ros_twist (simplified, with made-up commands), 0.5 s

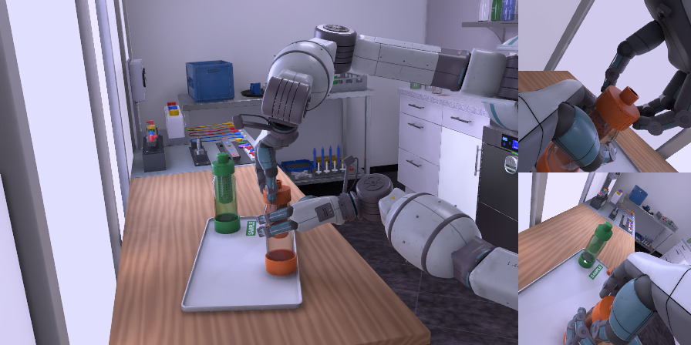R 708 -350 204, 1 0 -100, -30 -95 0, 46, tips 23 23 153, 30 84 153, 6 94 154. L 703 -361 126, 44 -83 -35, -89 -46 -3, 33, tips 24 -32 151, 30 -83 153, 6 -88 153. Camera 1197 619 576, -41 -86 -29, -89 45 -5

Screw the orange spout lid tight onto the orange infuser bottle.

right_twist: {linear: {x: -0.005, y: 0.012, z: 0.001}, angular: {x: 0.00, y: 0.00, z: 0.00}}
right_gripper: {position: 0.052}
right_thumb: {thumb_x: -0.028, thumb_y: -0.084, thumb_z: 0.020}
right_index: {index_x: 0.003, index_y: 0.029, index_z: 0.007}
right_middle: {middle_x: 0.000, middle_y: 0.026, middle_z: 0.007}
left_twist: {linear: {x: -0.001, y: -0.004, z: 0.000}, angular: {x: 0.00, y: 0.00, z: 0.00}}
left_gripper: {position: 0.008}
left_thumb: {thumb_x: 0.002, thumb_y: -0.014, thumb_z: -0.004}
left_index: {index_x: 0.001, index_y: 0.012, index_z: -0.003}
left_middle: {middle_x: 0.000, middle_y: 0.013, middle_z: -0.001}
